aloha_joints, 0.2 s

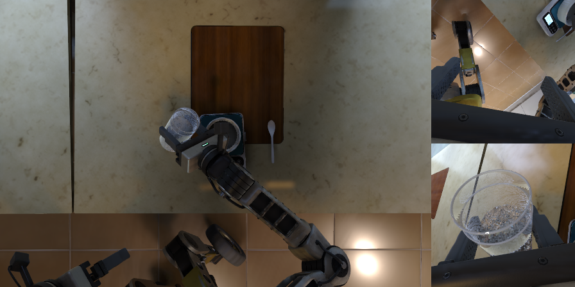R joints -30 47 31 121 -126 45 -143, 425 -430 124, 84 6 -54, -27 -82 -50, 61. L joints 105 2 -83 88 -61 78 -103, 320 -143 303, -22 -35 -91, -14 -91 38, 110. Torso joints 374. Camera 357 -475 1075, -3 1 -100, -71 -71 1
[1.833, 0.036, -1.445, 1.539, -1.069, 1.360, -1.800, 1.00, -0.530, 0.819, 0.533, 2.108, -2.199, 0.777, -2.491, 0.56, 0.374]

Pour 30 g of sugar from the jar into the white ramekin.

[1.832, 0.038, -1.446, 1.544, -1.071, 1.358, -1.797, 1.00, -0.680, 0.728, 0.692, 2.187, -2.022, 0.800, -2.509, 0.47, 0.375]
